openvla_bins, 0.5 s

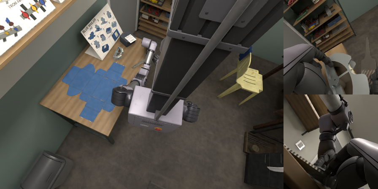R 99 -369 1403, -65 -69 31, 1 -42 -91, 0, tips 15 39 124, 21 53 125, 5 53 125, -11 54 121, -29 50 109. L 57 -440 1411, -9 41 91, -24 88 -42, 51, tips 16 -2 126, 25 -93 126, 5 -44 73, -11 -40 65, -27 -38 58. Base. Camera 1940, 10 -42 -90

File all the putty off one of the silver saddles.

126 130 127 128 128 128 0 128 128 128 128 128 128 128 128 128 128 128 128 128 128 128 128 128 128 129 127 129 161 128 128 128 128 128 128 128 128 128 128 128 128 128 128 128 128 128 128
